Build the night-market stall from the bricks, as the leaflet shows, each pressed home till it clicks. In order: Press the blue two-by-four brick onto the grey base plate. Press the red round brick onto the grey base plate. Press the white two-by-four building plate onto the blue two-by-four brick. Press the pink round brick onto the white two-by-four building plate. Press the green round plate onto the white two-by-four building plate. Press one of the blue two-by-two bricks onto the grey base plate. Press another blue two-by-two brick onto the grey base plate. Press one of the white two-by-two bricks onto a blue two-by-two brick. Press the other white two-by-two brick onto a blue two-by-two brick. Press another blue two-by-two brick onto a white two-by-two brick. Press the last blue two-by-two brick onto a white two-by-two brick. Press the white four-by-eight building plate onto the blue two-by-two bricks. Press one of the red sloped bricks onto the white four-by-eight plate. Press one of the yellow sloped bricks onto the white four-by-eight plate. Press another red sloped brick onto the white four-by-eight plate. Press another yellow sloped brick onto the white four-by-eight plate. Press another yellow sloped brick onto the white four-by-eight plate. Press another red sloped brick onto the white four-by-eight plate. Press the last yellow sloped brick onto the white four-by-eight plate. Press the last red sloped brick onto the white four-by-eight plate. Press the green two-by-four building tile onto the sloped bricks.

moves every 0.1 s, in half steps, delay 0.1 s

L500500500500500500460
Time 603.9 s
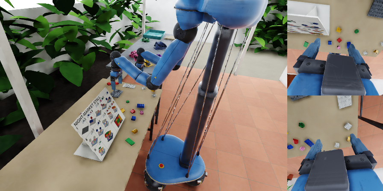C533 R497678605500600500533500594094e569631571 L456659519500600500533500594094e520625479

L504504493500500500460
L511510480500502500460
L519522462500504500500
L530532442500506500500
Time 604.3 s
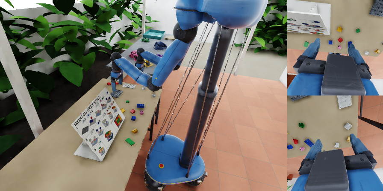C533 R497678605500600500533500594094e569631571 L457661516500600500535500594087e522626478

L545532435500504500470
L558526435
L564518438
L569514439
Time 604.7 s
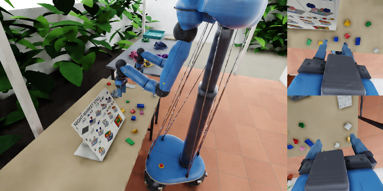C533 R497678605500600500533500594094e569631571 L468667502500600500537500593050e534631469

L571508440
L572504442500498500500
L572502442
L574498442498498499500
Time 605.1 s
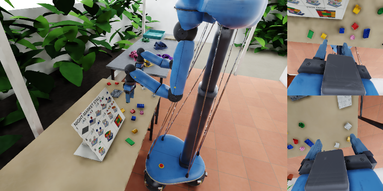C533 R497678605500600500533500594094e569631571 L484669489500600501536500593050e552633459

L572498444498498499500
L571498446500498500500
L563498455500498500500
L551498464
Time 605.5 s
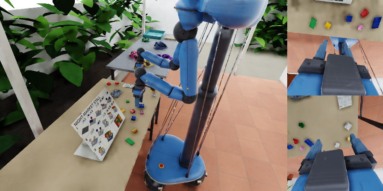C533 R497678605500600500533500594094e569631571 L500668477500600501535500594050e571630453

L534500472498498499500
L520500482
L510500491
L503500497500500500500
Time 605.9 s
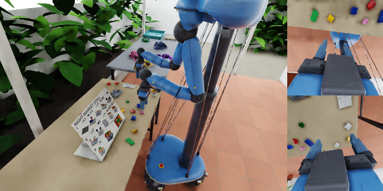C533 R497678605500600500533500594094e569631571 L507668472500600500534500594050e582627452

hold
hold
B501501500
B506507502
B514518506
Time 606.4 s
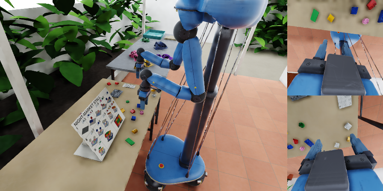C533 R497678605500600500533500594094e568631571 L507668472500600500534500594050e582627451

B522529510
R490500492 B528536512
B531540513
B529538512
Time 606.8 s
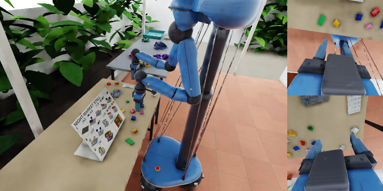C533 R483678595500600500531500595094e555631562 L497668462500600499531501595050e572627443

B524532510
B517522507
B509511504
hold
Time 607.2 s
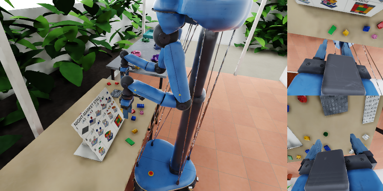C533 R463678580501600501528499596094e538631551 L481669448501600500528500596050e558627433

hold
hold
hold
hold
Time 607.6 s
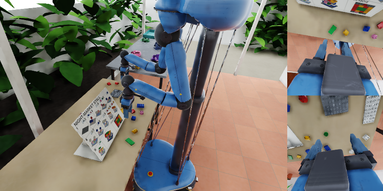C533 R464678581500600500528500596094e537631551 L482668449500600500528501596050e558627433

R482496486500512500460
R467492478500526500460
R447488464500542500460
R430486452500556500460
